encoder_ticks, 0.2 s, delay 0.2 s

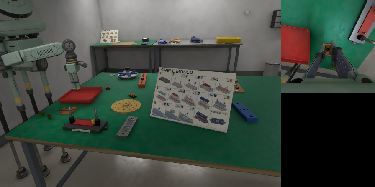R joints 73 102 -75 114 -72 98 22, 638 -101 177, 0 0 -100, 37 -93 0, 13. Torso joints 607. Base. Camera 1406 -966 552, -34 86 -38, 93 35 -5
2881,3213,1194,3350,1225,3161,2301,13,607,0,0,2048

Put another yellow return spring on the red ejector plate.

2881,3212,1194,3350,1225,3161,2300,0,607,16,-64,2071
